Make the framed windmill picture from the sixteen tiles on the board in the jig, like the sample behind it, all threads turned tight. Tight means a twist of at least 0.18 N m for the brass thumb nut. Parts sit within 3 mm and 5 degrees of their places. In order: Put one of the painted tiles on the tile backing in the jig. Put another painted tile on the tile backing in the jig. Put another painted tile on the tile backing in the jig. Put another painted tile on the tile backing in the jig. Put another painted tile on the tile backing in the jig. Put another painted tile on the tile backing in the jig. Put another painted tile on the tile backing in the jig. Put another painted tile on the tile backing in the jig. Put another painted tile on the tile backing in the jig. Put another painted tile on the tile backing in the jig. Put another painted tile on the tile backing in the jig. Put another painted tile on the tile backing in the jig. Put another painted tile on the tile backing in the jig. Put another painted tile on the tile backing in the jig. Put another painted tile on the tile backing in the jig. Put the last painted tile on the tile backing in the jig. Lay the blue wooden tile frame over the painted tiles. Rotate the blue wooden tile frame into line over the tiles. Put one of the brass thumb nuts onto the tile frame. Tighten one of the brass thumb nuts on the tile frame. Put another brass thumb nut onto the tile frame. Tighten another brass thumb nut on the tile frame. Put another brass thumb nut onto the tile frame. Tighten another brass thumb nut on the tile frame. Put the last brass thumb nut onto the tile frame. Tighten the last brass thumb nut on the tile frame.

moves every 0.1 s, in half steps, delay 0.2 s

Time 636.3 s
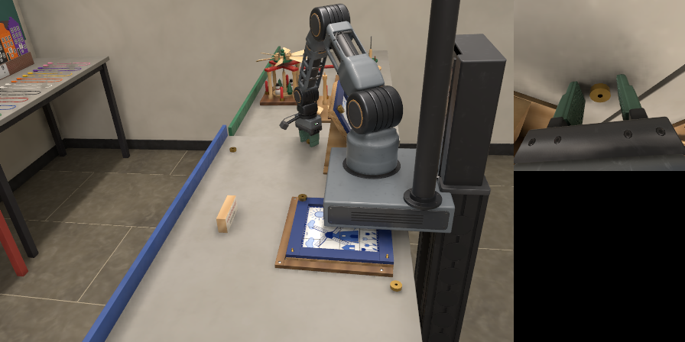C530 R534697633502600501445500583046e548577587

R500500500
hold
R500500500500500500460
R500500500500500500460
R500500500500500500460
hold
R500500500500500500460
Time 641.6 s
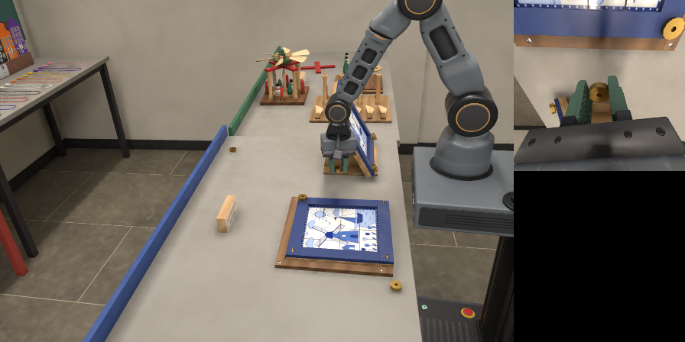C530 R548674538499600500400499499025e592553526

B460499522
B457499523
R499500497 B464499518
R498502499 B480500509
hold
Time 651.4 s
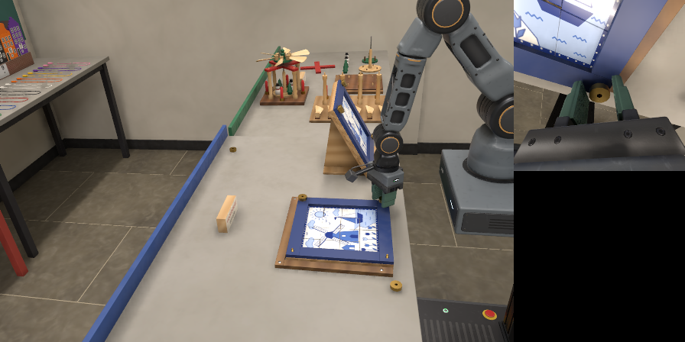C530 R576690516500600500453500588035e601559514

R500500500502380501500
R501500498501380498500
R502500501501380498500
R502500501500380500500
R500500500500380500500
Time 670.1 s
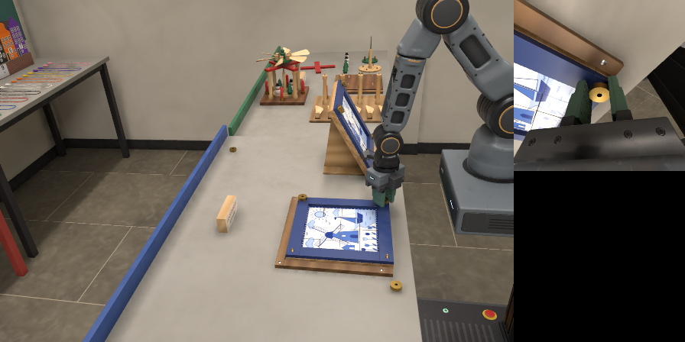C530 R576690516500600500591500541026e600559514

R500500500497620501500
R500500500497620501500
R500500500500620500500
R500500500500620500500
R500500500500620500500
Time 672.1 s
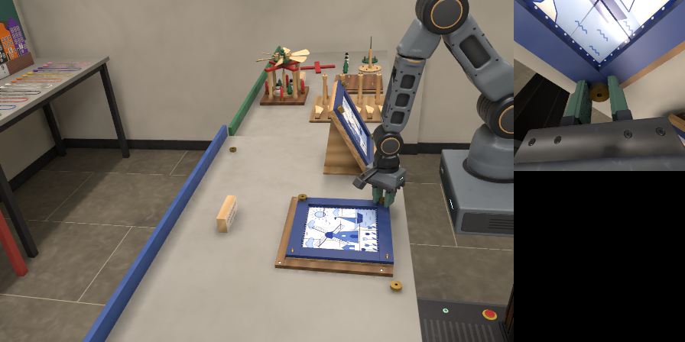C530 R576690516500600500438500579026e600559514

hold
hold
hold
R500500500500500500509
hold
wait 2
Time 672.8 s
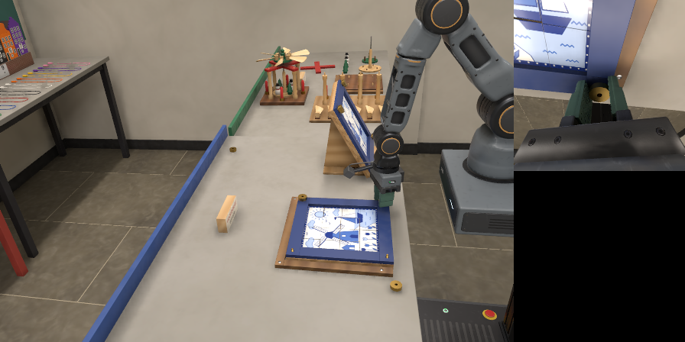C530 R576690516500600501487499599026e600559514

hold
hold
R500500500500474500500
R500500500500428500500
R500500500500396500500
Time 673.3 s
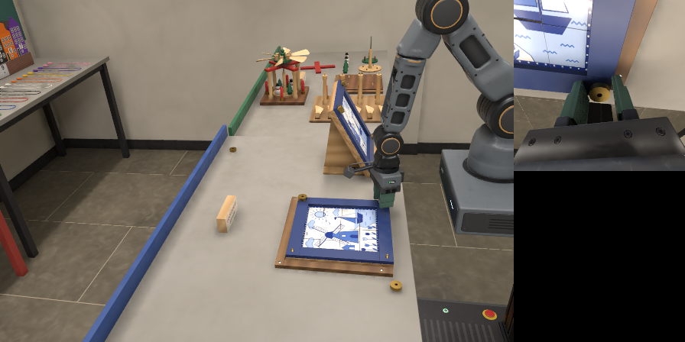C530 R576690516500600501487499599035e600559514

R500500500500386500500
R500500500501382498500
R500500500501382498500
R500500500500384500500
R502500501500384500500
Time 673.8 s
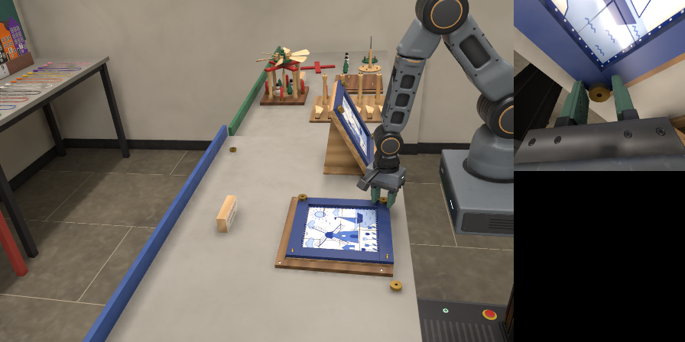C530 R576690516500600500415500552035e600559514

R502498501502382501500
R500500500502382501500
R500500500501382498500
R500500500501384498500
R500500500500384500500
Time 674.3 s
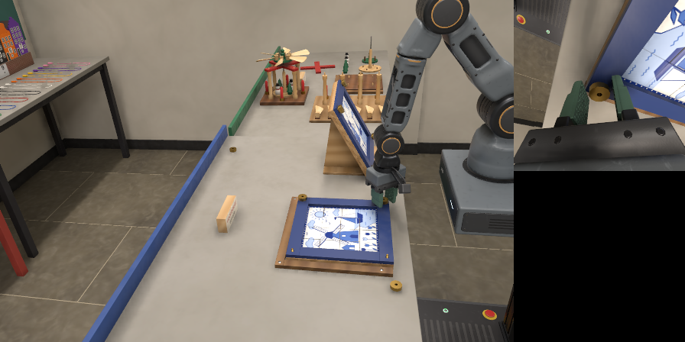C530 R576690516499600500414500449035e600559514

R502500501500382500500
R500500500500382500500
R500500500502384501500
R499500502502384501500
R499500502501382498500
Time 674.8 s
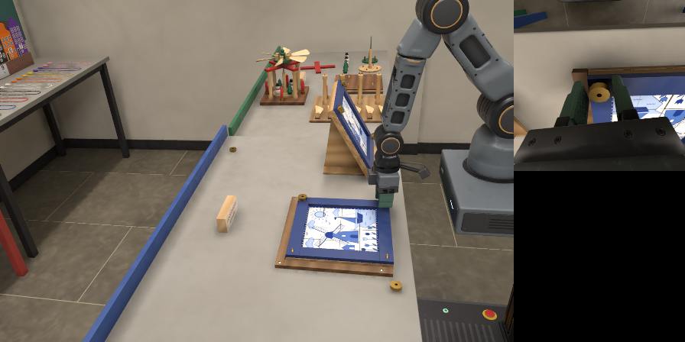C530 R576690516500600500505500400035e600559514

R499500502501408498500
R500500500500456500500
hold
hold
hold
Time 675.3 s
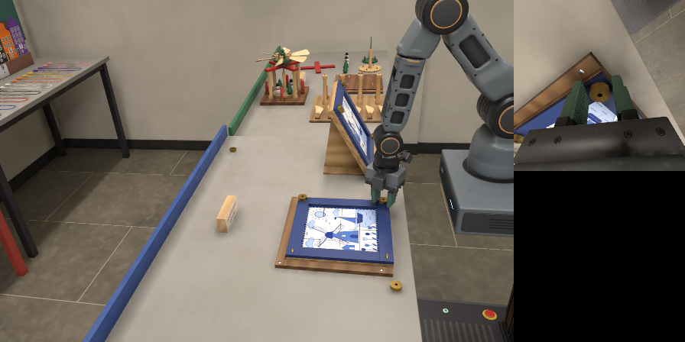C530 R576690516500600500578500438035e600559514

R500500500500500500465
hold
hold
hold
hold
hold
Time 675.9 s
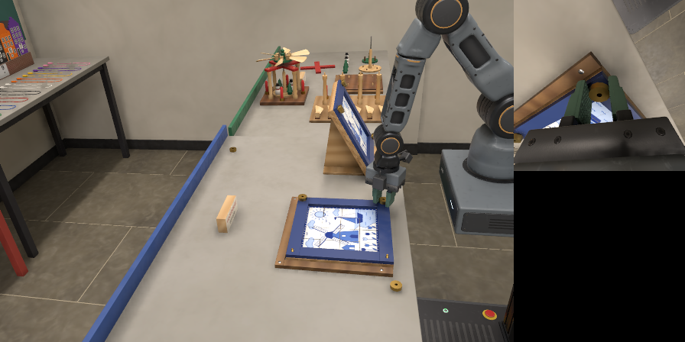C530 R576690516500600500579500438026e600559514

R500500500500524500500
R500500500500564500500
R500500500500594500500
R500500500500604500500
R500500500500606500500
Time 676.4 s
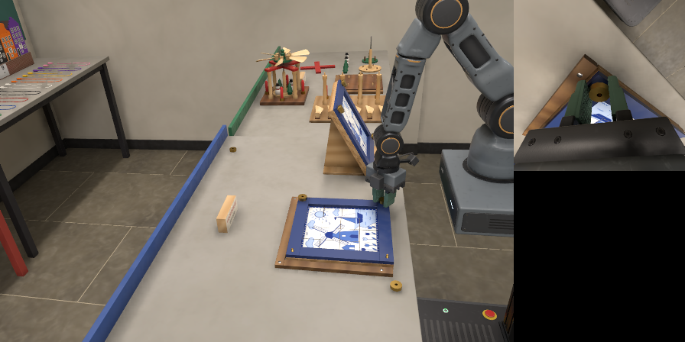C530 R576690516500600500556500417026e600559514

R500500500499606502500
R500500500499604502500
R500500500500604500500
R500500500498606499500
R500500500497606501500
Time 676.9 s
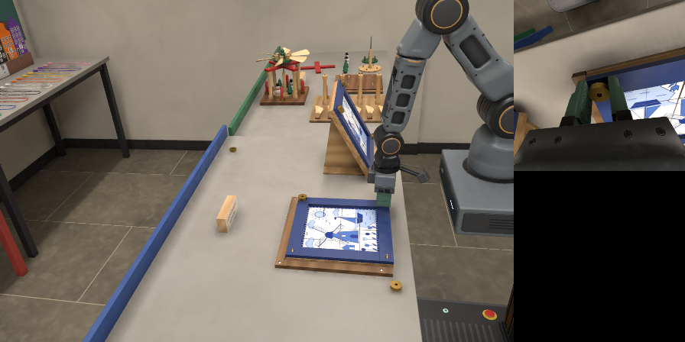C530 R576690516500600501463501407026e600559514

R500500500499606502500
R500500500499606502500
R498500499499606502500
R498500499499604502500
R498500499499606502500
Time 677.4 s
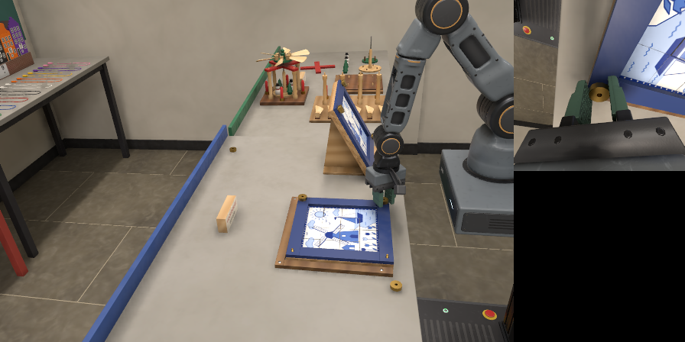C530 R576691516500600501402500479026e600559514

R500500500497606501500
R500500500497584501500
R500500500500544500500
hold
hold
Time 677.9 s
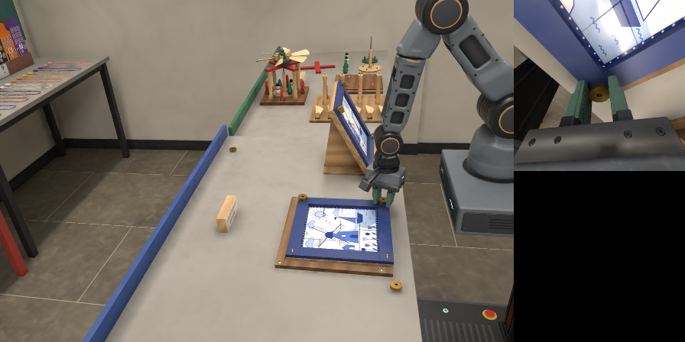C530 R576691516500600500420500559026e600559514

hold
R500500500500542500500
R500500500500586500500
R499500502500606500500
R499500502499600502500
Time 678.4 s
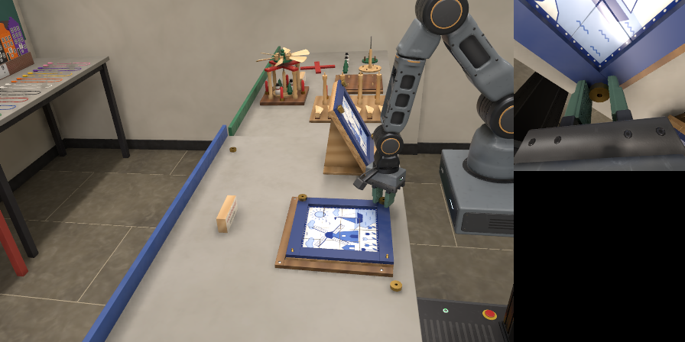C530 R576691516500600500435500576026e600560514

R500500500499564502500
hold
hold
R500500500500502500500
R500500500500502500513
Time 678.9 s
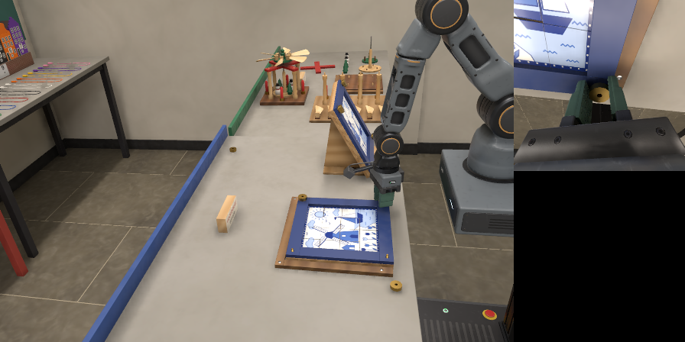C530 R576691516500600500486500599025e600560514

hold
hold
hold
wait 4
R500474500
R501448503500502500500
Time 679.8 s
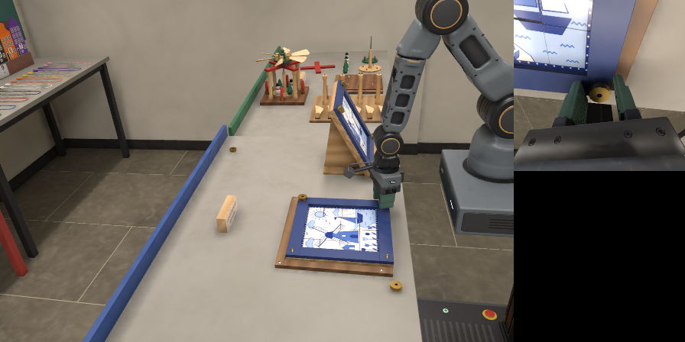C530 R576691516500600500487500599038e600560514

R505432516500508500500
R506432532500512500500
R504452537500514500500
R503476535501514498500
R501492522
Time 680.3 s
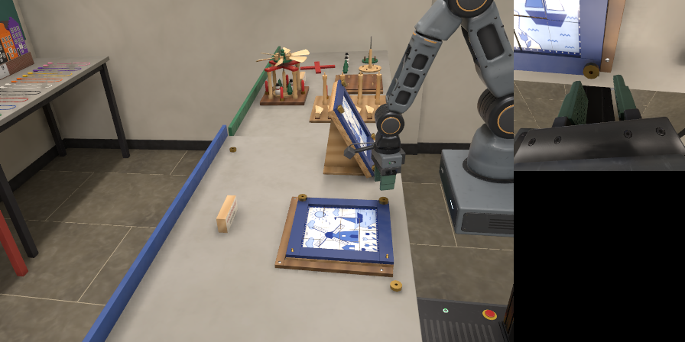C530 R577676520499600500493500600038e614552514

R499498508500502500500
hold
hold
hold
B506500500
B516500500
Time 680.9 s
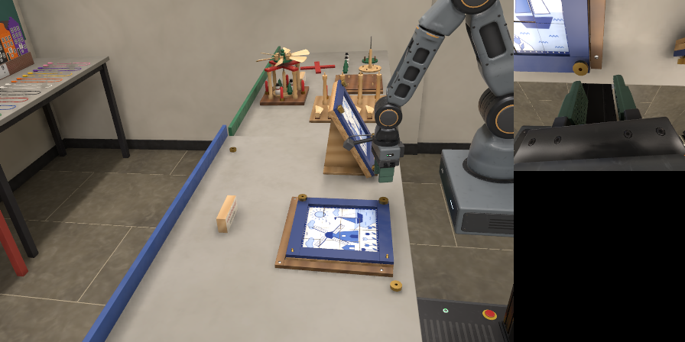C530 R577675524500600500498500600038e617550516

B528500500
B538500498
R500500500 B547500497
B555500497
B561499498
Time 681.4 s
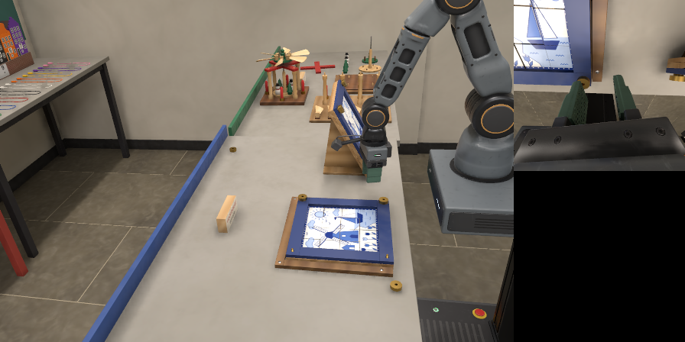C530 R567674526499600500498500600038e606550518

B565499499
B567500501
B567500502
B564500501
B560500500
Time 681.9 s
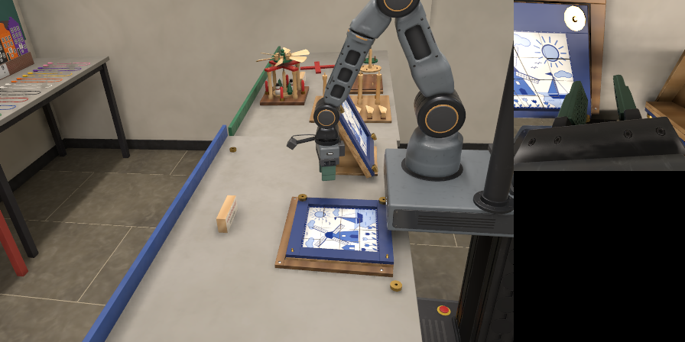C530 R535674533500600500498500600038e574550524

B553500501
B546500501
B537500501
B526500500
B514500500
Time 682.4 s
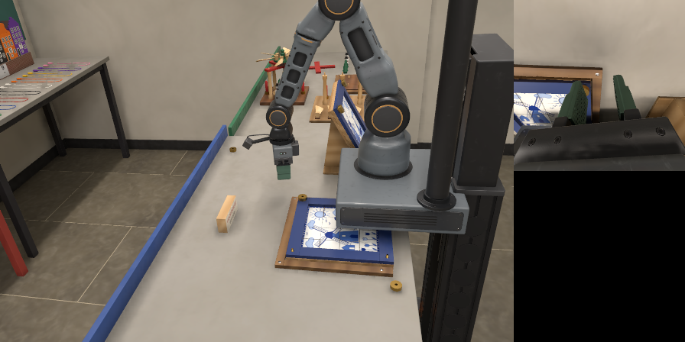C530 R504675538500600500498500600038e544550530

hold
hold
hold
hold
R489500528500484500508 B500500500
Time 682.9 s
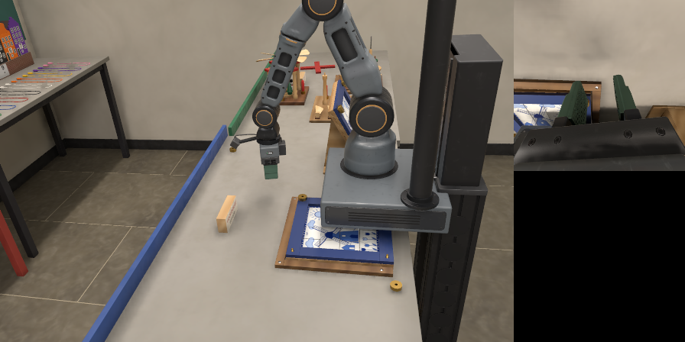C530 R497674540500600500498500600038e537550532

R477502558500466500500
R461504590500456500500
R453504611501450498500
R449502622503446499500
R448504626502442501500
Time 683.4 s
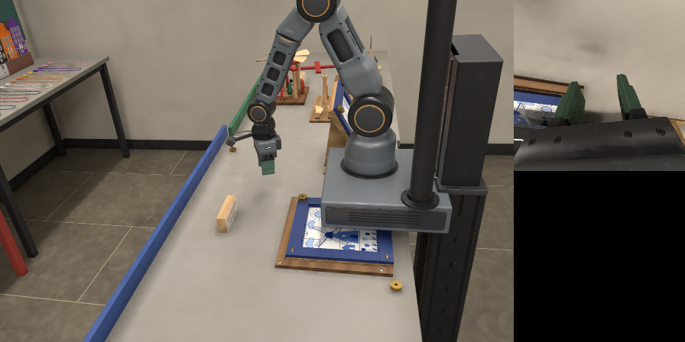C530 R493675551499600500477500597046e534552537

R446504625502438501500
R446504625503436499500
R446504623501436498500
R446504625500436500500
R446506625502436501500
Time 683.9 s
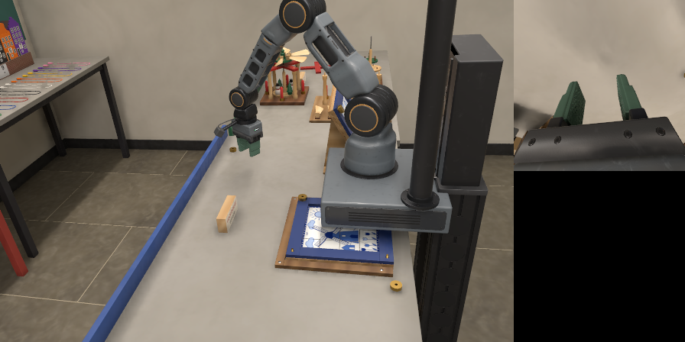C530 R478676584500600500430500571046e525562553

R447508621502440501500
R451514610502444501500
R457522597502446501500
R468526571502452501500
R480524542500460500500
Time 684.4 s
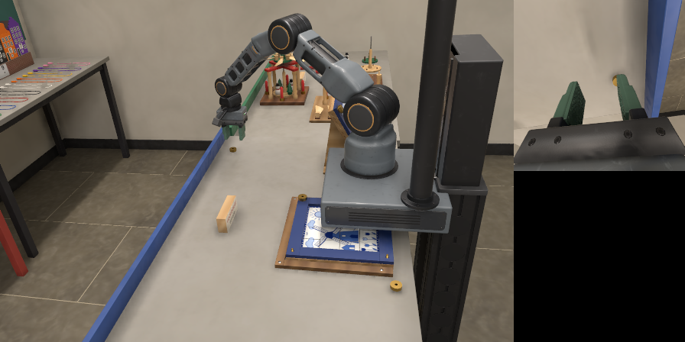C530 R464678616500600500403500522046e517581570

R490514518502476501500
hold
R500500500
hold
R500504500500504500500
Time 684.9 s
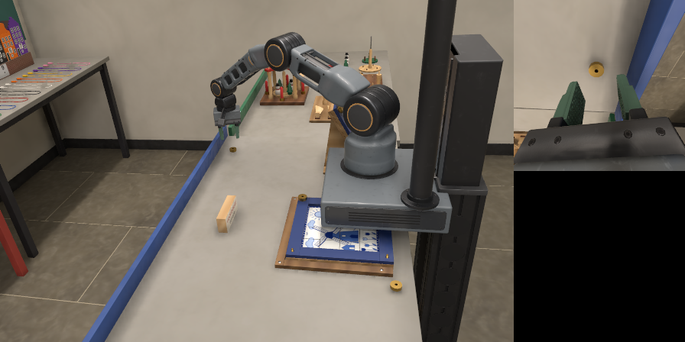C530 R460682627499600500400499493046e514593576

R504518501500516500500
R505534504500526500500
R505552504500526500500
R504562501500518500500
R502552501
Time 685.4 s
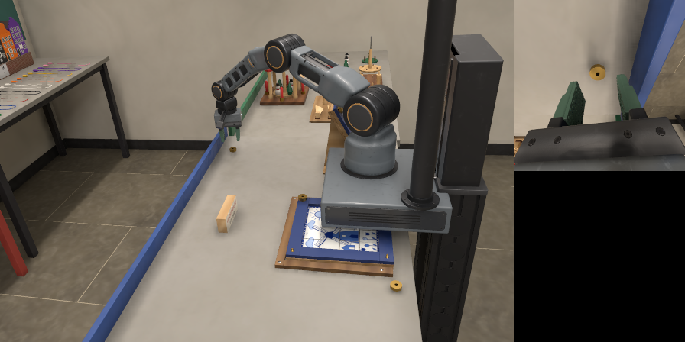C530 R460686628499600500400499504046e514595577

R500532500500502500500
R500516500
hold
hold
hold
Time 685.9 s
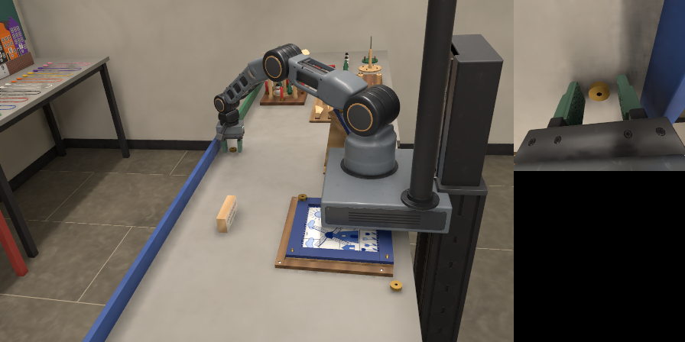C530 R461697628500600500401500512046e512602578

R500498500500500500460
R500498500500500500460
R500500500500500500460
R500500500500500500460
R500500500500500500464
hold
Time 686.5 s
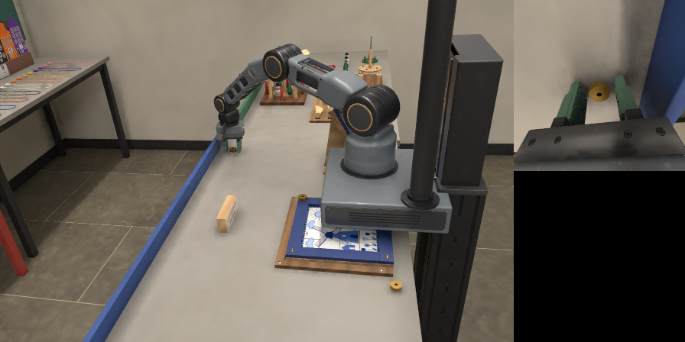C530 R461697628500600500401500512036e512602578

hold
hold
R500486500
R501458498500498500500
R499430483500494500500
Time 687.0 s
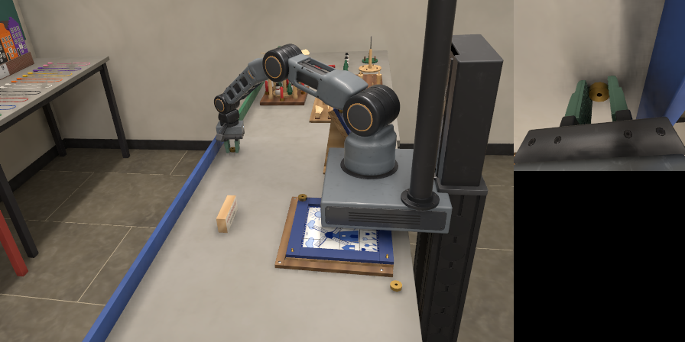C530 R461697628500600500401500512025e512602578

R496410454500488500500
R494416422498484499500
R493442394498480499500
R493470375501478498500
R494486367501476498500
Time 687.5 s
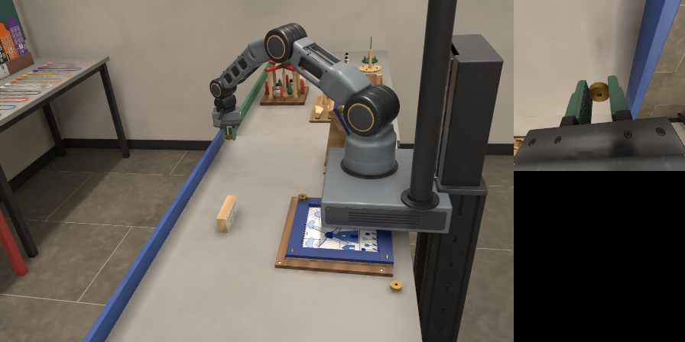C530 R460678616499600500400499502025e515585571

R494494367498476499500
R491496368498476499500
R491498368498476499500
R492498367498474499500
R494496374500476500500
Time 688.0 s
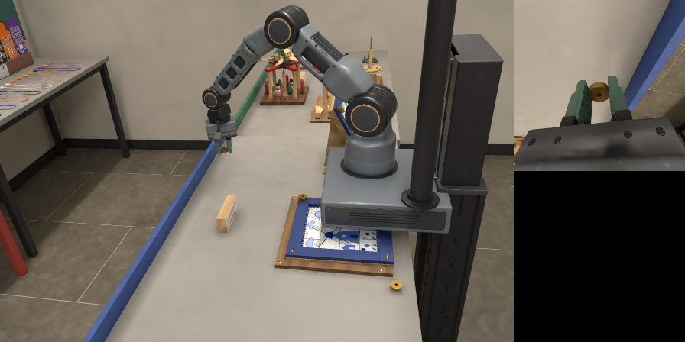C530 R458675581500600501402500480025e515571554

R493496388500478500500
R494498410498480499500
R496500435498482499500
R498498461498488499500
R499498485
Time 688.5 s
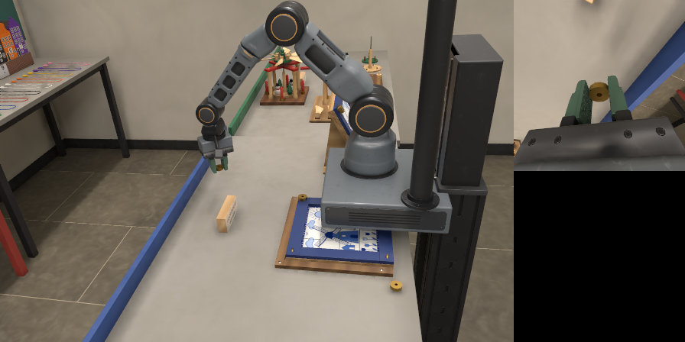C530 R457674552500600500408500461025e515565539

R499500497
hold
hold
B496500500
B486500502
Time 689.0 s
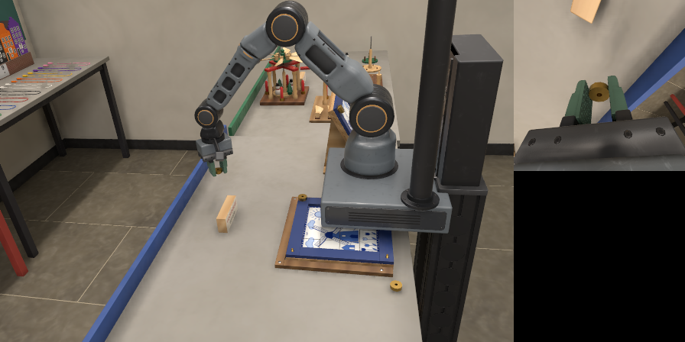C530 R456674548500600500410500457025e515565536

B471500504
R504496499501500503500 B458500507
B448500508
R503498499 B443499509
B442499509
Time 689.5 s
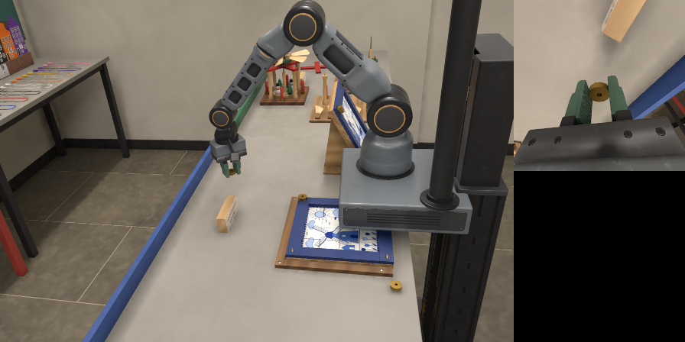C530 R470674544500600500410500456025e526565534

B446499507
B454500504
R497502501 B466500503
B480500502
B490500498
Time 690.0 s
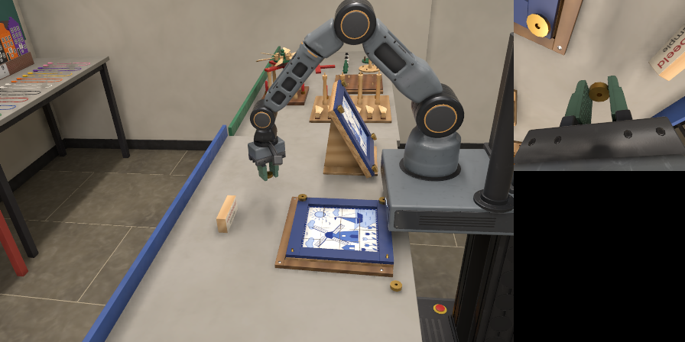C530 R497674536499600500411500454025e554564527

B485500484
B471501466
R506496502 B461502455
B463501458
B474501473
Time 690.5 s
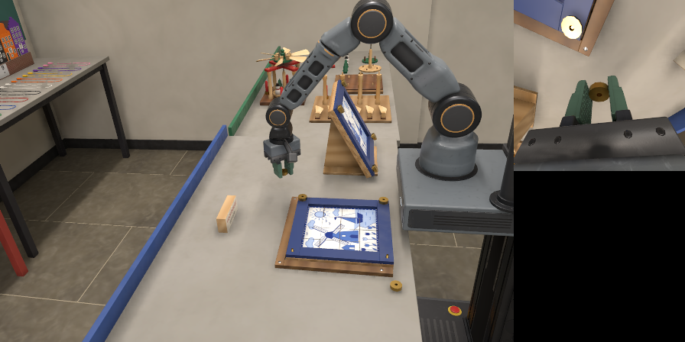C530 R510674542500600500409500459025e566565527

B487500492
R496502499 B485500508
R499500497 B473500521
B461499527
B459499528
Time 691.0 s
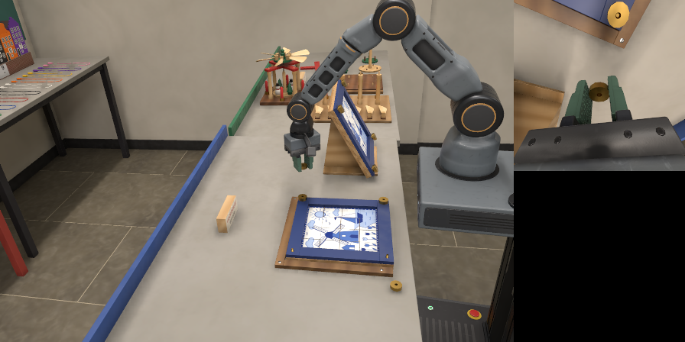C530 R523675545500600500407500464025e580565529

B468499520
B484500508
hold
hold
hold
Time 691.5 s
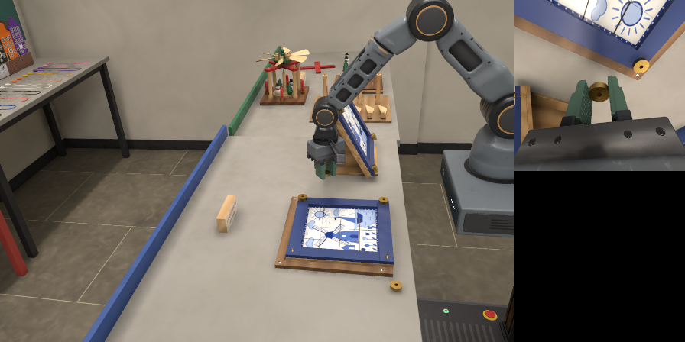C530 R537674532499600501409500458025e595564520

hold
hold
hold
hold
R496500492500478500500
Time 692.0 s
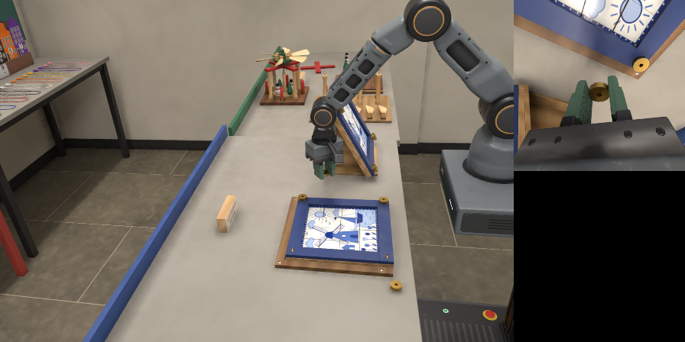C530 R536674533500600500409500458025e595564520

R493500483500454500500
R489502475500440500500
R485502470500434500500
R480502460501428498500
R478502453501424498500
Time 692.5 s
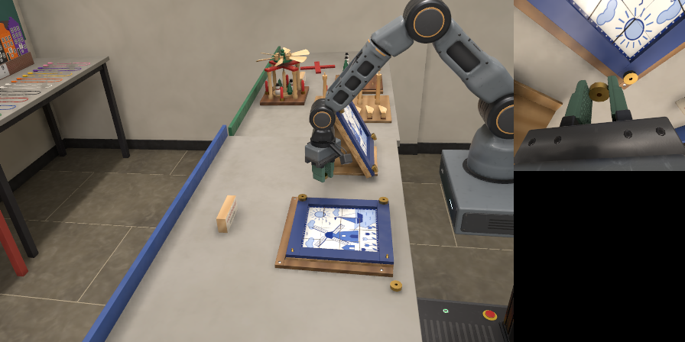C530 R535675529499600500429500430025e594565519

R475502448500418500500
R475502448500414500500
R473502447500412500500
R473502447500408500500
R475502448500406500500
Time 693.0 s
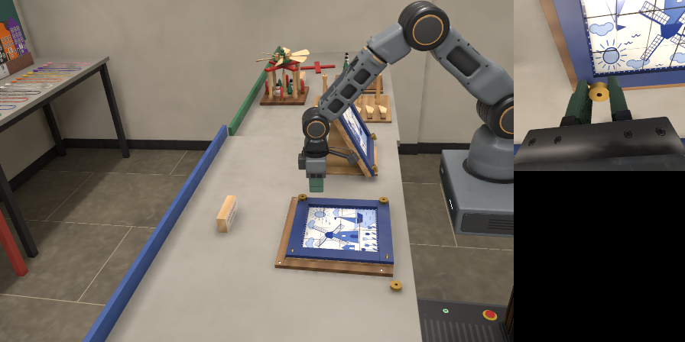C530 R528675516500600500496500400025e591568513

R476502446500404500500
R475502448500402500500
R473502447502402501500
R473502447502402501500
R474502445500400500500
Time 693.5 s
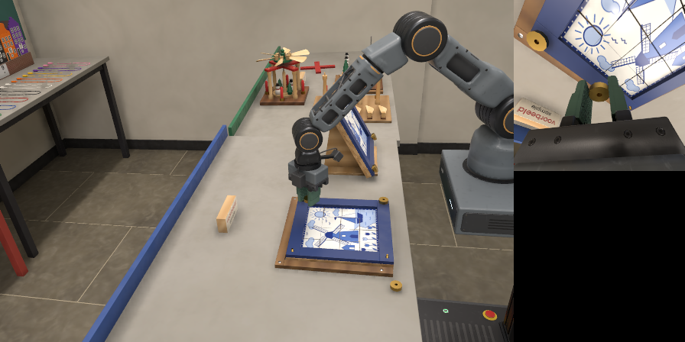C530 R521676501500600500575500434025e587572506

R475504448501402498500
R475504448500402500500
R475506448500404500500
R475506449500408500500
R478506453500412500500
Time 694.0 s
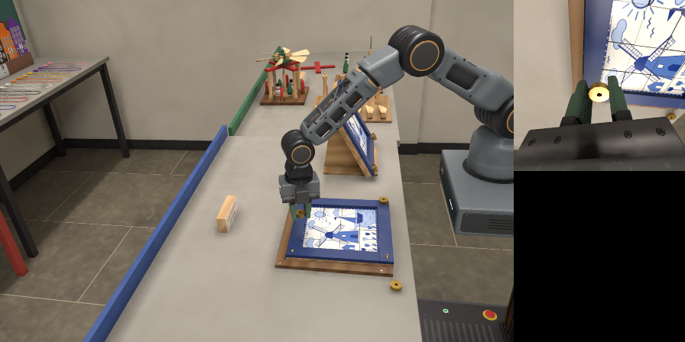C530 R514677487500600500598500520025e583577499

R479508455500412500500
R483510463502416501500
R485512470502420501500
R487510475500426500500
R490512480500430500500
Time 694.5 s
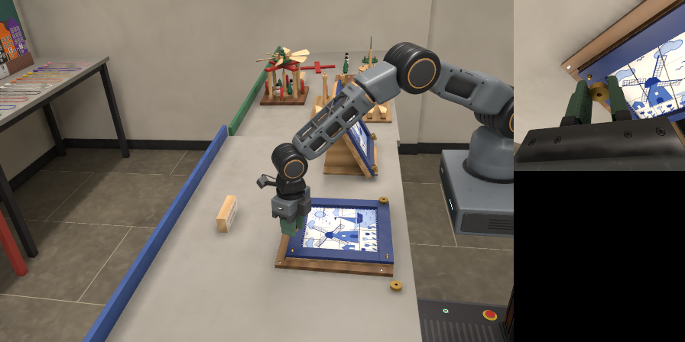C530 R509679475499600501553500585025e579585493

R492510485500436500500
R494508492500446500500
R497502497500468500500
R500500500500488500500
hold
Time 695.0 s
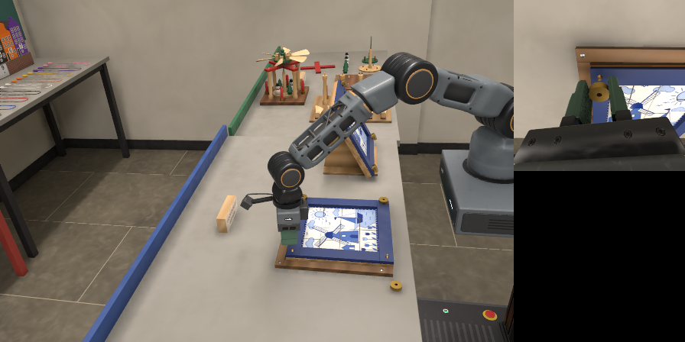C530 R506682471499600500498500600025e578590490

hold
R506500500
R513502500
R511500499
hold
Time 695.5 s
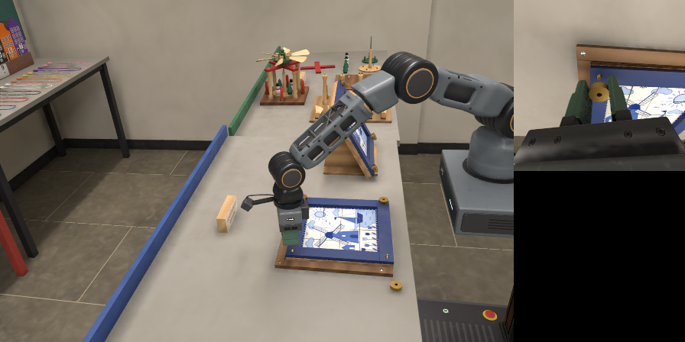C530 R507682471499600500495500600025e578589490

hold
R500500500
R500502500
R500514500
R498526499
R498528499
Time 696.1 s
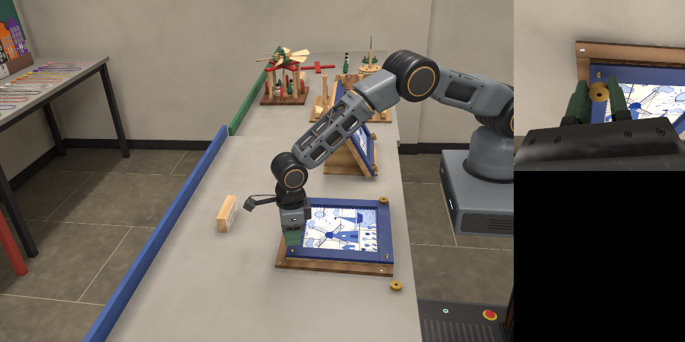C530 R508682470499600500495500600025e578589490

R500522500
R500516500500504500500
R500512500500514500500
R500510500500536500500
R500506500500550500500
